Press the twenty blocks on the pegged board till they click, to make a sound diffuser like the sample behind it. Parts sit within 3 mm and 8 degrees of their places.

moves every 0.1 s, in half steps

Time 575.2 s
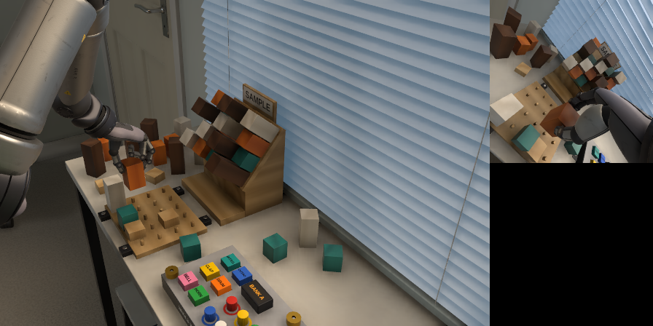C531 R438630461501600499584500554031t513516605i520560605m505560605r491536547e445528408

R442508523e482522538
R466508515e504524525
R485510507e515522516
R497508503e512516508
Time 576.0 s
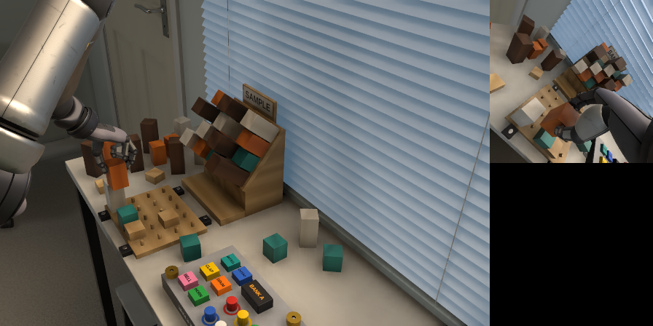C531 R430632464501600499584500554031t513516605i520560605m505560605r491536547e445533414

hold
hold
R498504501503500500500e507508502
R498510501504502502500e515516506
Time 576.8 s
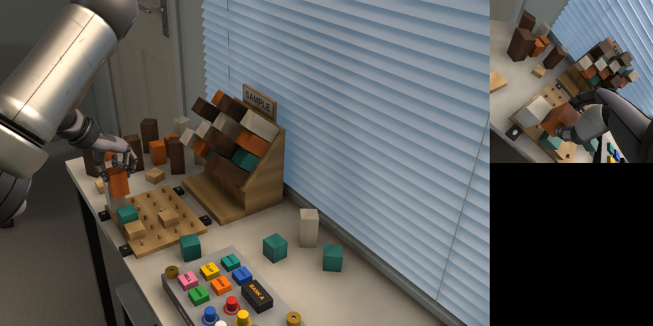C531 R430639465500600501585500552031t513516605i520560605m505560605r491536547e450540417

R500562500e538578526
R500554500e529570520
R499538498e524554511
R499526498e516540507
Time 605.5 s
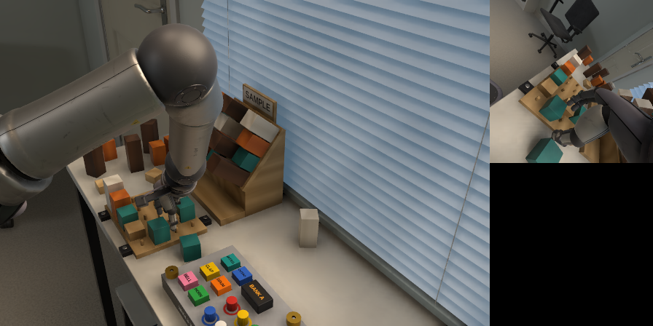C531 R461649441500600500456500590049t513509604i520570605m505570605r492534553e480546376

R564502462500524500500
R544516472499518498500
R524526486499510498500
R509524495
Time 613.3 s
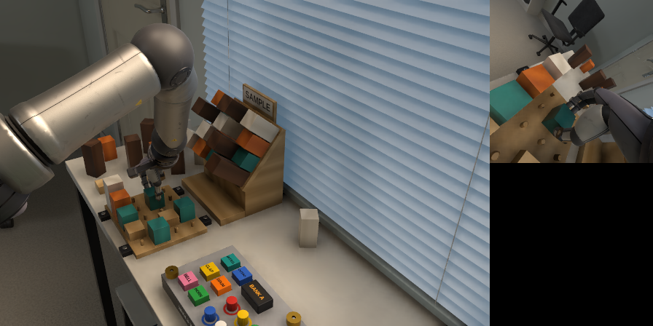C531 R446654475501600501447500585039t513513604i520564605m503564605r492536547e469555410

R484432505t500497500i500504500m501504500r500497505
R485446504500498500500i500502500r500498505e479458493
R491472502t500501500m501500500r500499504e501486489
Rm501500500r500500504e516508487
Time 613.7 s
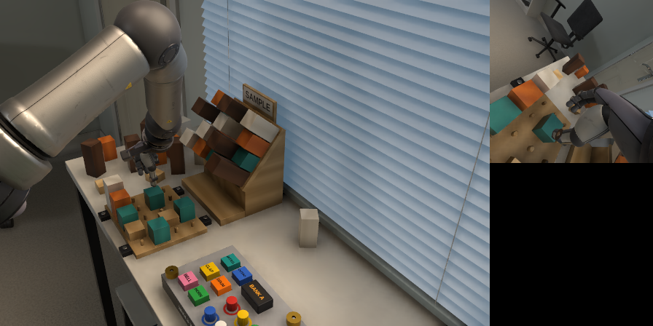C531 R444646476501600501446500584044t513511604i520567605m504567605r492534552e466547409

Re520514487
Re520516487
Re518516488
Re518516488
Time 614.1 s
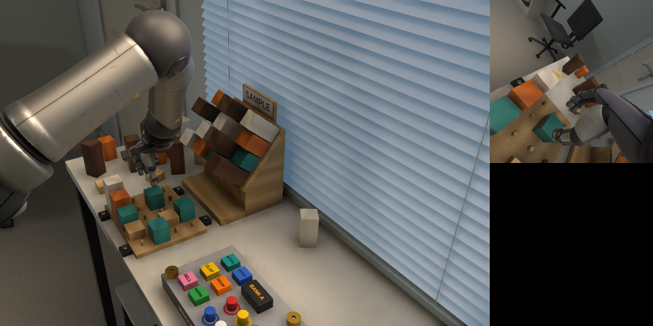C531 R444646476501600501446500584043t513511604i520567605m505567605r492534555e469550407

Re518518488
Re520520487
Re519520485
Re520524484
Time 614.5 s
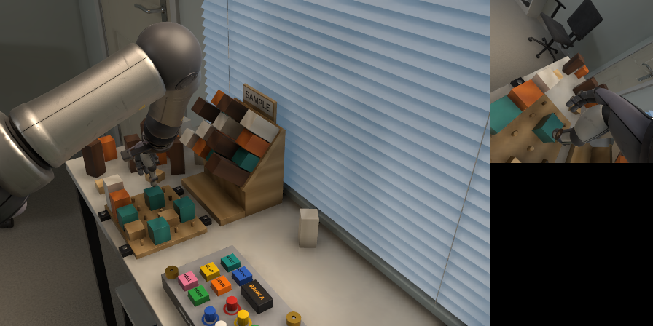C531 R444646476500600501446500584043t513511604i520567605m505567605r492534555e473553404

R498498501e522528482
Re525534480
Re528540475
R499500498500500500500e532550469
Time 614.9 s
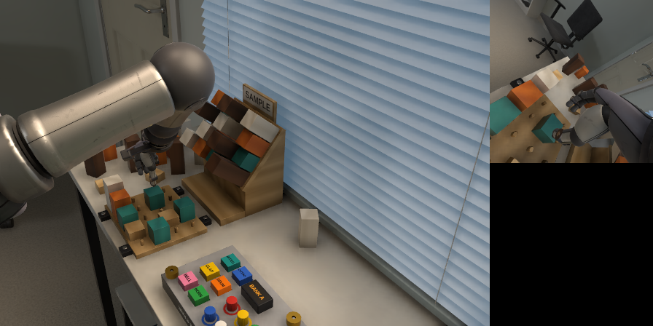C531 R444646476500600501446500584043t513511604i520567605m505567605r492534555e477559401

Re532564469
Re532578464
R497498503t499497500i500503500m500503500e527582466
R471484515e507548497
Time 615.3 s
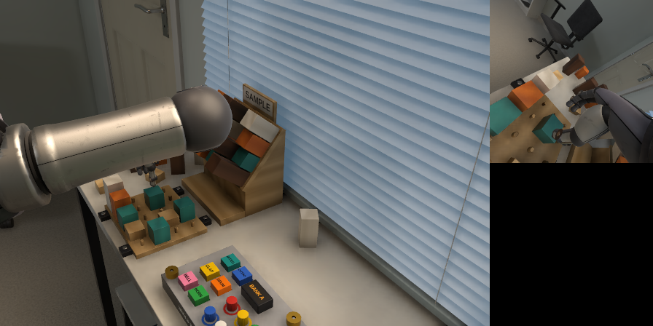C531 R443646476500600500446500584046t513510604i520569605m505569605r492534555e483572395

R437470527e488508530
R410466541t500499500e472482558
R399470550e461476573
R401476556e451482580
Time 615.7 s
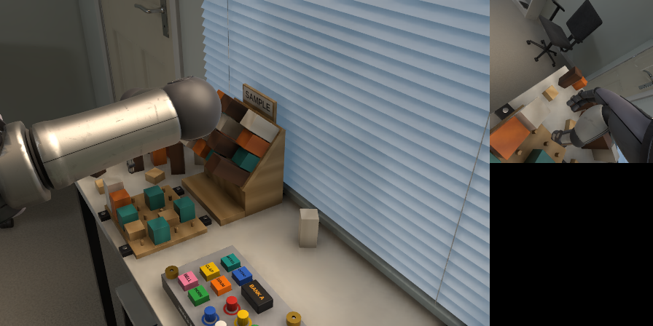C531 R428641483500600500446500584049t512509604i520570605m505570605r492534555e479571403

R405480561e446488579
R415506560498502501500e443508576
R429538555e445532569
R452566539e459554551
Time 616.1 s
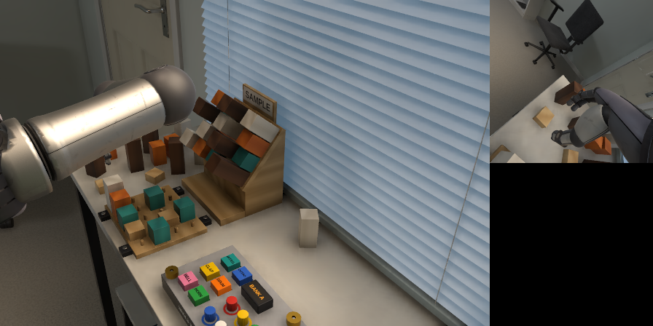C531 R414643494500600499447501585049t513509604i520570605m505570605r492534555e469572417

R472576523e474556531
R488570510
R494556502
R498538501
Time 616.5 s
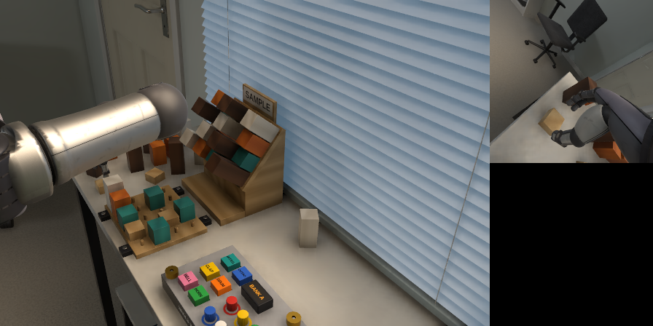C531 R411655496500600499447500585049t513509604i520570605m505570605r492534555e464581421

R499524498
R500512500
hold
hold
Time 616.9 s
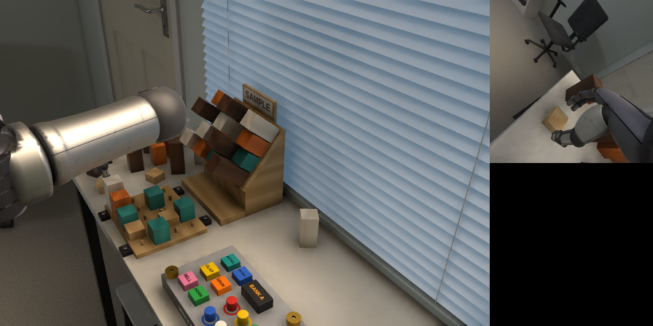C531 R411658496500600500447500585049t513509604i520570605m505570605r492534555e464583422

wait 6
R499512498
R497524500
R497532500
R498528501t500505500i500495500m500496500e496524501
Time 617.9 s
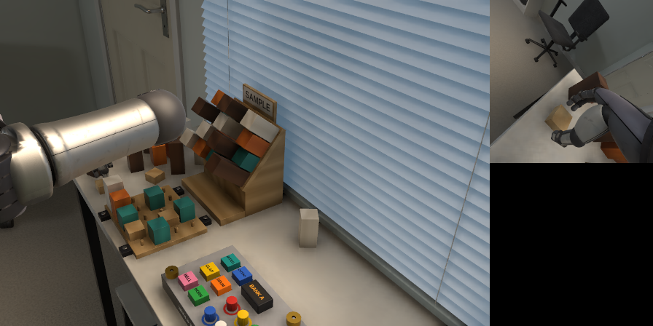C531 R411661496500600500447500585049t513509604i520570605m505570605r492534555e463585422

R498522501m500495500
R498516501502500499500t500505500i500495500m500495500
Rt500504500i500495500m500495500
Rt500504500i500495500m500495500
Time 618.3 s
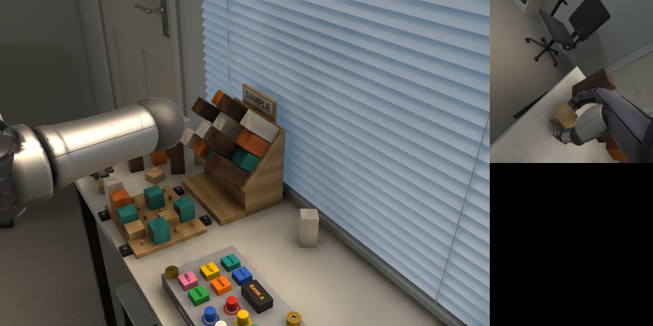C531 R411665496500600500447500585038t513514604i520564605m505564605r492534555e462587422

Rt500504500i500495500m500495500
Rt500504500i500495500m500495500
Rt500502500i500499500m500499500
R499498498t501508499i499497500m500497499r500500499
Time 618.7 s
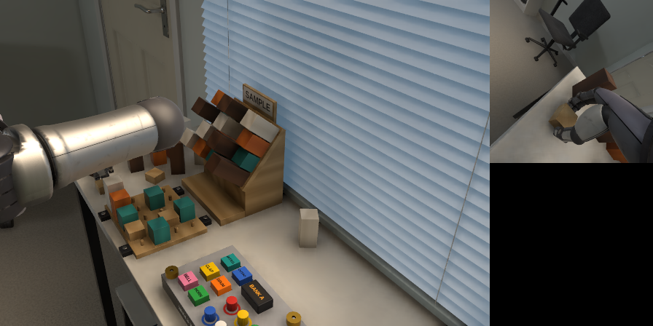C531 R411665496500600500447500585034t513515605i520561605m505561606r492534555e462587422

R500482497t501515497i499495499m500495498r500500497
R502462499t501517496i499493498m500493497
R505436496t501517496i499491498m500491497
R510418490r500500498
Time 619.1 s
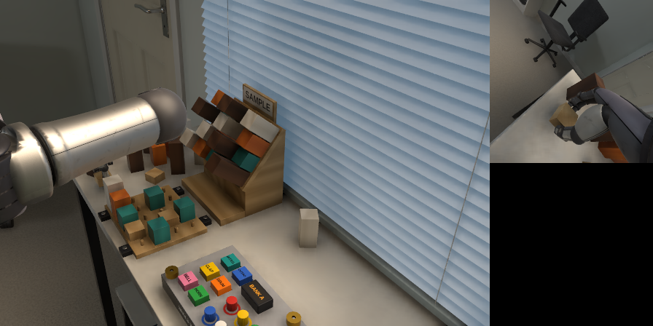C531 R411657495500600500447500585031t513517604i520561605m506561605r492534552e464583422

R524404478r500500498e535444467
R538400464r500500498e545444451
R557412449e554450433
R571430438r500500498e556456422
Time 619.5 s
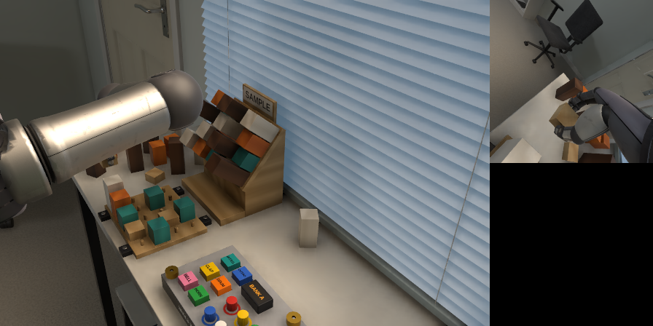C531 R419641489500600501447500585031t513517604i520561605m506561605r492534550e471573414

R574454436e553470416
R569474439500500500500e546486420
R551498454r500501498
R533516471
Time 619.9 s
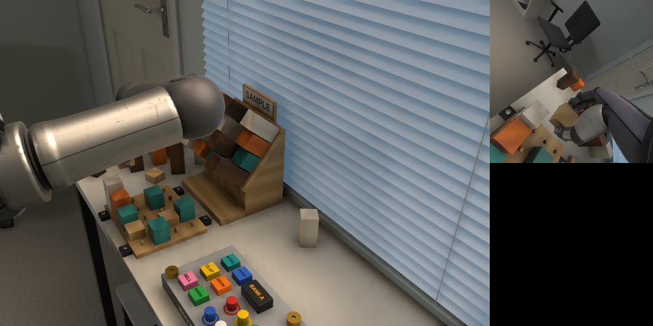C531 R431637479500600501447499585031t513517604i520561605m506561605r492535548e480569400

R517522486
R506520495
Rm499492498r500501499
R497506500
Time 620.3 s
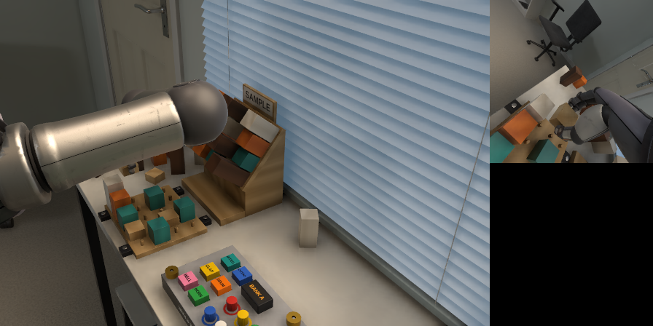C531 R433640478500600501447500585031t513517604i520561605m505561605r492535547e481571398

R498502501
hold
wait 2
R498504501500498500500
R497510503500496503500
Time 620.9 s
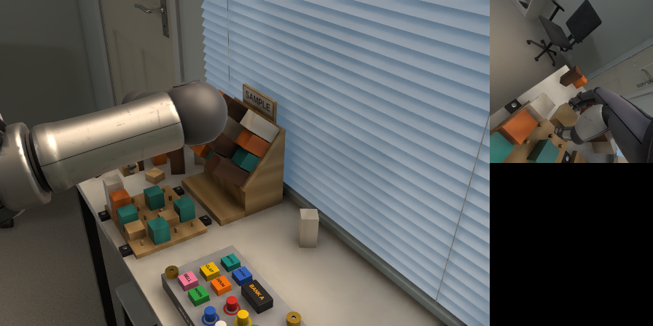C531 R433640478500600501447500585031t513517604i520561605m505561605r492536546e481571398

R497520503
R498530501
R500546500
R500560500e498536510
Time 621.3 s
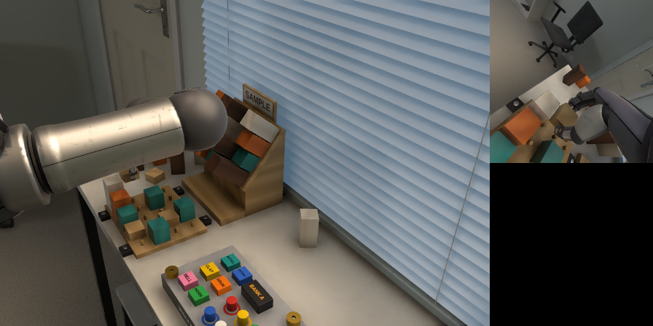C531 R433646478499600500445499584031t513517604i520561605m505561605r492536546e481574399

R497560500
R497554500
R497538500
R500526500
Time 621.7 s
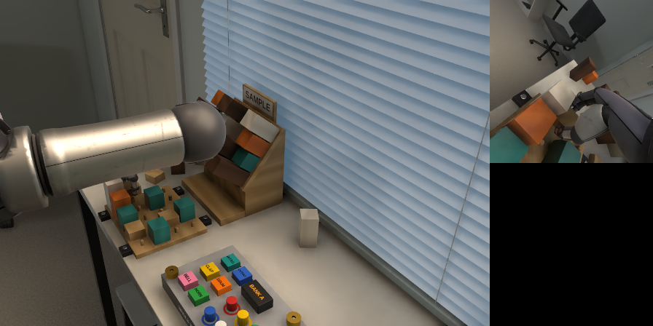C531 R432655478499600500445499584031t513517604i520561605m505561605r492536546e480580401

R500516500
R500510500t500516497
R497508500
R497506500
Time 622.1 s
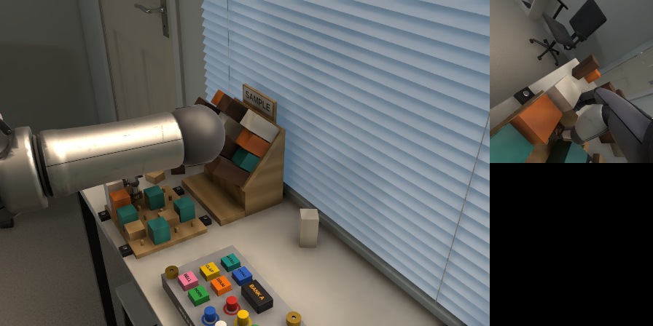C531 R433658478499600500445499584031t512517604i520560605m505561605r492536546e480582402

R497506500
R498508501
hold
hold
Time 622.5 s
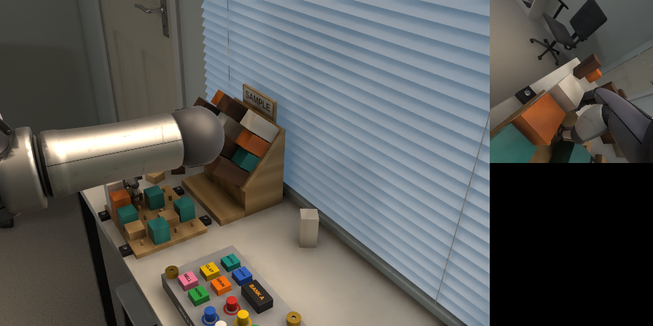C531 R432660478499600500445499584031t512517605i520560605m505560605r492536546e480582402

hold
R500504500t501520495i500490498m500490497r500500501
R500510500t503531489i499484496m500485495
R500518500t504536485i498482494m500482493
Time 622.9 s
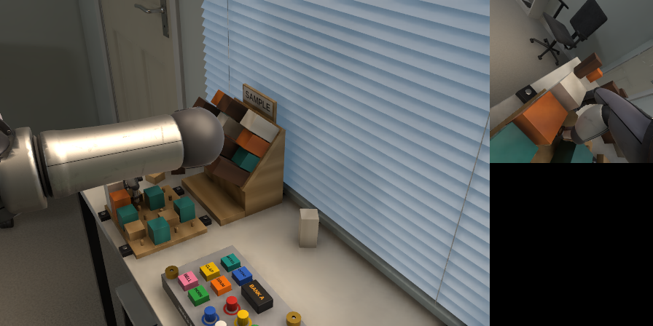C531 R432661478499600500445499584030t512517604i521560605m505560605r492536547e480583402

R499520498t504537485i498481494
R499520498m499481493
R499524498
R500524500
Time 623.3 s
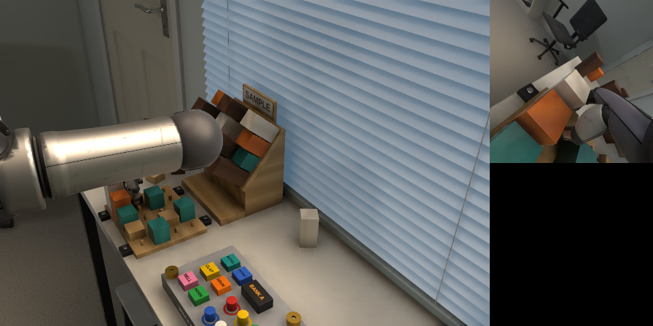C531 R432662478499600501445498584029t512517604i521559605m506560605r492536547e479584403

R500520500
R500508500e502506496
R500496500e502504496
R500494500
R500494500
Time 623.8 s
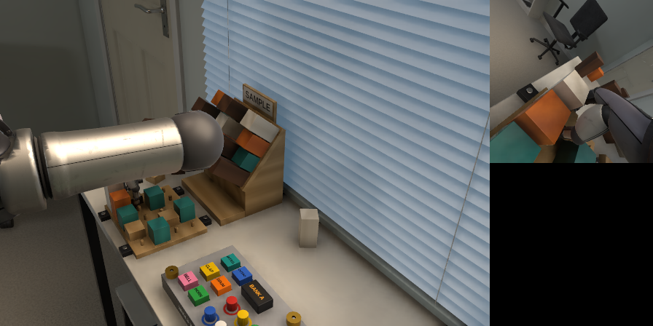C531 R432662478499600500445499584030t512517604i521559605m506560605r492536547e479584402

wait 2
Rt502520495i498491498m499490497
R499498498t499500500i500499500m500499500
Rt500499500i500501500m500501500
R499496498t500498500i500503500m500503500
R499482498t500497500i500504500m500503500
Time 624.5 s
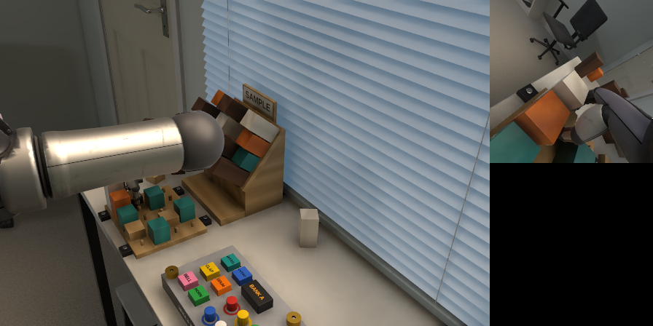C531 R432662478499600500445499584034t512515605i522561605m506562606r492536547e480584402

R500460500t500492499i500508499m500507499r500499502
R498432501t501495500i499506500r500499504
R498410501t501498500i499503500m499503500r500498505e506448488
R497400500t501501500r500499505e506446482
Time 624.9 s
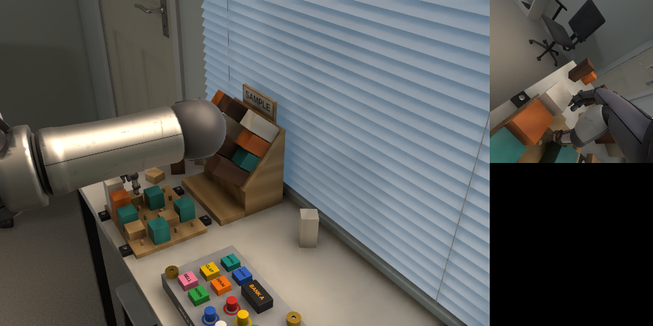C531 R433651478499600501445499584046t512509604i521568605m506568605r492535551e480577401

R499404498t500502500i499499500r500499504e507456479
R499422498
R500444500t500501500r500500502
R497470500
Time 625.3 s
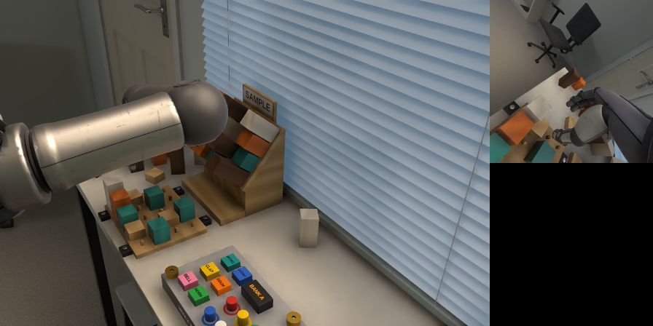C531 R433636478499600500445499584044t512511604i520567605m505568606r492534555e481570398

hold
hold
hold
B500501500
B501509500
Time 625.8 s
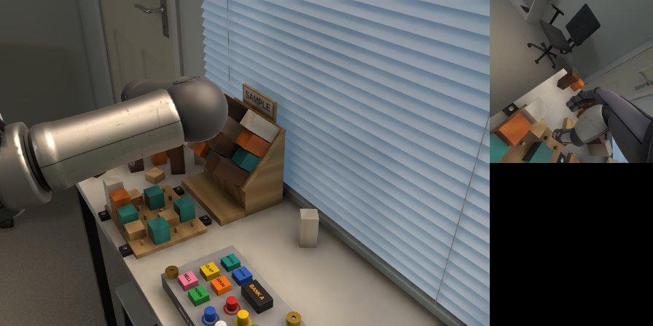C531 R432635478499600500445499584044t512511604i520567605m505568606r492534556e481569398

B503523500
R497500505 B505539501
B506549501
B506553501
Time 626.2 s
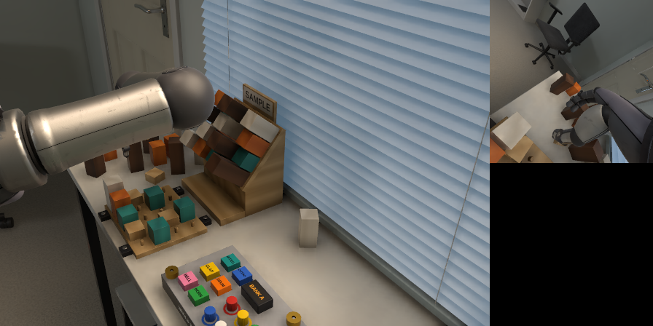C531 R426635492499600500445499584044t512511604i520567605m505568606r492534556e474569411

B506551500
B505543500
B504530501
B502514501
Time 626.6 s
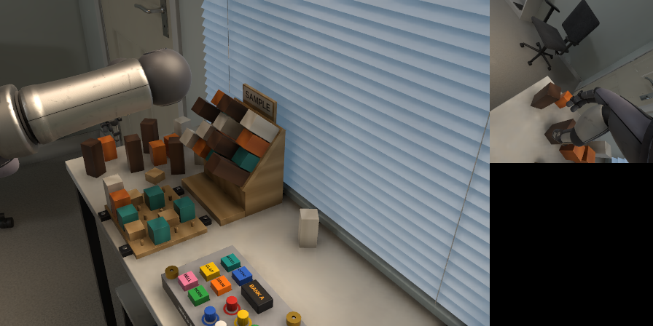C531 R416635510499600500445500584044t512511604i520567605m505568606r492534556e466569428

hold
hold
hold
hold
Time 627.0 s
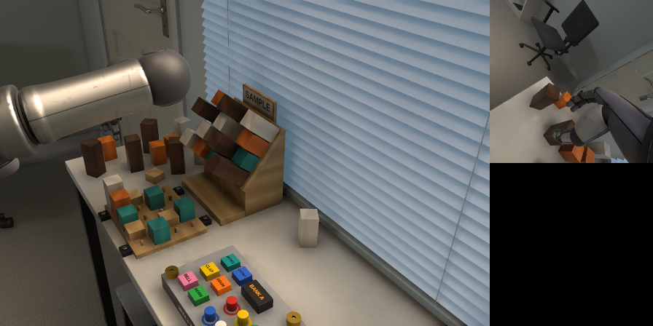C531 R417635509499600501445499584044t512511604i520567605m505568606r492534556e466569429

hold
hold
hold
R493496511t500498500i500503500m500503500
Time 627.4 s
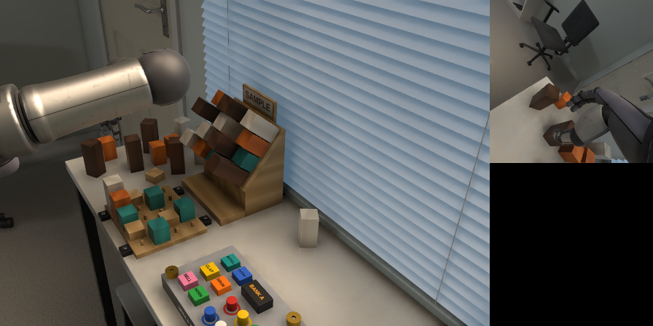C531 R416635509499600500445499584044t512511604i520567605m505568606r492534556e466569429

R486498527
R476506547500498500500t500498500m500502500
R469520561
R464534573499498498500e461536570
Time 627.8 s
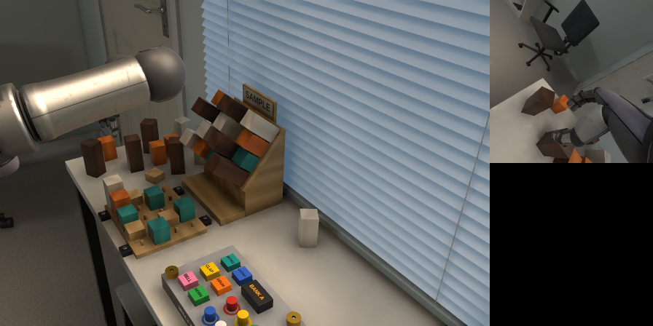C531 R413636516499600500444499583048t512509604i520570605m505570605r492534556e462571436

R461542580
R462542577502498499500
R465538569502498499500
R473532553
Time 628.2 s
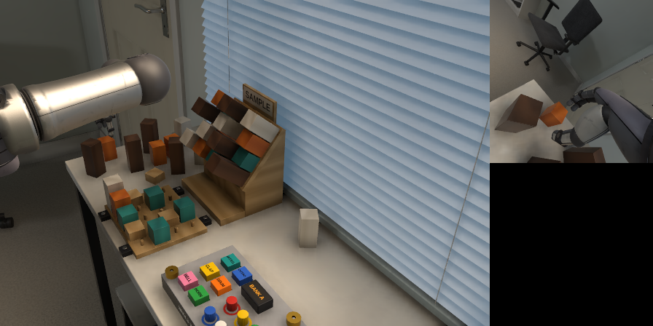C531 R406644530499600500443500582048t512509604i520570605m505570605r492534556e453578448

R482528538
R489520522
R495514509
R498508501
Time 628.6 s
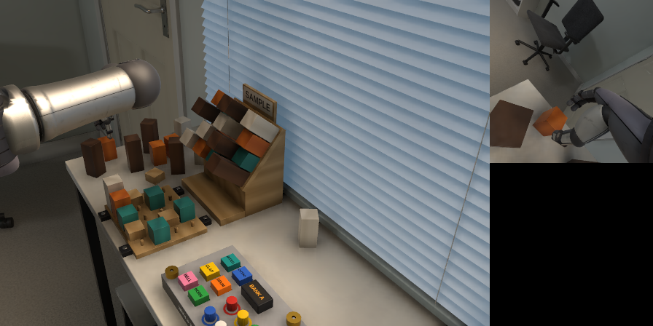C531 R404648535500600500443500582048t512509604i520570605m505570605r492534556e448582453

R499506498
hold
hold
hold
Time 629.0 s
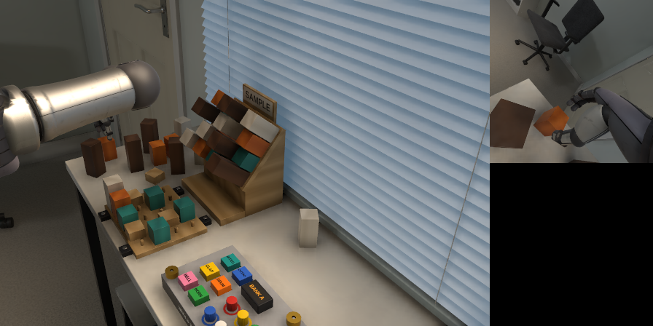C531 R404649535500600500443500582048t512509604i520570605m505570605r492534556e448582453

R498506501
R497516503
R496526501
R497530500
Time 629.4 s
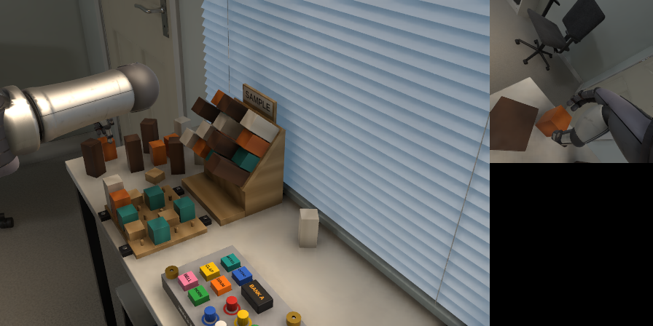C531 R403652535500600500443500582048t512509604i520570605m505570605r492534556e448584453

R499528498e497522500
R500522500t500505500i500496500m500496500
R500516500i500495500m500495500
R499510498t500505500i500495500m500495500
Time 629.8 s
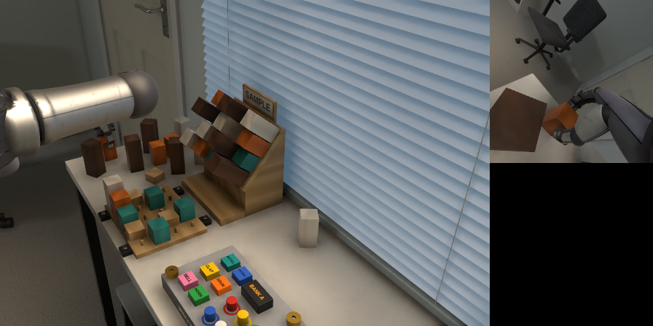C531 R404656535500600500443500582041t512513604i520567605m505566606r492534556e447587453

R499506498t500504500i500495500m500495500
Rt500504500i500495500m500494500
Rt500504500i500495500m500495500
Rt500504500i500495500m500494500
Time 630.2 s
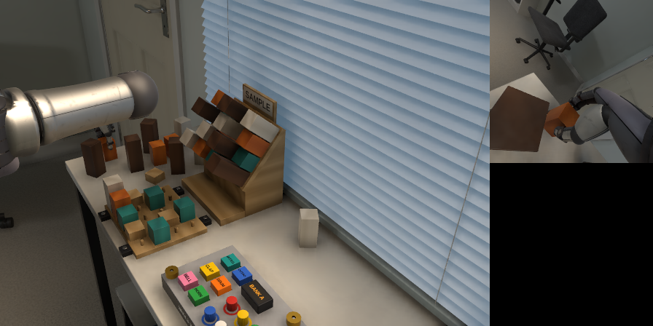C531 R404657535500600500443500582033t512515605i520561605m505561606r492534556e447588453

Rt500502500i500499500m500498499
R499496498t501509498i500497499m500496498r500500498
R499482498t501516497i499495499m500494498
R500460497t501517497i499494499m500493498r500500497
R502434496t501516497i499492499m499491498
